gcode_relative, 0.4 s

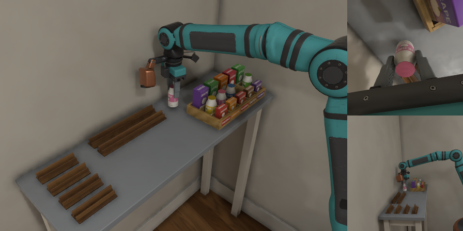R 783 208 78, 0 0 -100, -100 0 0, 39. Camera -95 701 685, 71 -40 -58, -49 -87 0

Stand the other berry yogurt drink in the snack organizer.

G91 G1 X-8.2 Y-32.2 Z80.3 A-0.1 B0.1 C-4.8 S36.3
